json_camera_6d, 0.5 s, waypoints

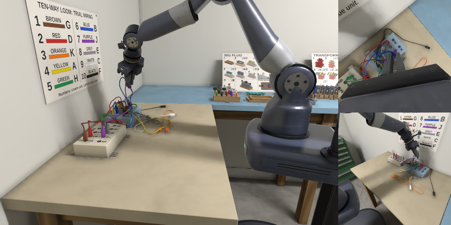R -175 -130 929, -22 65 73, 55 -54 64, 11. Base. Camera 349, -1 -95 -32
{"arm": {"position": [-0.175, -0.130, 0.929], "rotation": [-0.804, -0.543, 0.243, 0.554, -0.536, 0.637], "gripper": 0.011}, "base": [0.000, 0.000, 0.000]}

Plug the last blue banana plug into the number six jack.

{"arm": {"position": [-0.151, -0.043, 0.753], "rotation": [-0.624, -0.767, 0.149, 0.530, -0.275, 0.802], "gripper": 0.000}, "base": [0.000, 0.000, 0.000]}
